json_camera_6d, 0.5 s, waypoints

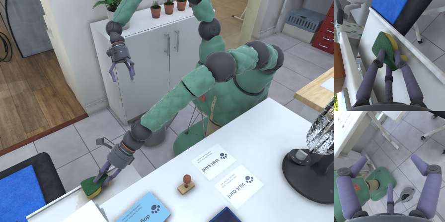R -184 -147 1039, 25 97 -3, -94 24 -23, 102. L -246 256 830, -64 76 9, -27 -33 91, 25. Camera 1462, 0 -71 -70
{"right": {"position": [-0.184, -0.147, 1.039], "rotation": [0.217, -0.083, -0.973, -0.943, 0.241, -0.231], "gripper": 0.102}, "left": {"position": [-0.246, 0.256, 0.830], "rotation": [-0.723, -0.553, -0.414, -0.266, -0.331, 0.905], "gripper": 0.025}}

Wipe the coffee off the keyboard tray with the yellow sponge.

{"right": {"position": [-0.183, -0.148, 1.039], "rotation": [0.218, -0.083, -0.972, -0.943, 0.239, -0.232], "gripper": 0.102}, "left": {"position": [-0.113, 0.188, 0.872], "rotation": [-0.703, -0.576, -0.417, -0.281, -0.314, 0.907], "gripper": 0.021}}
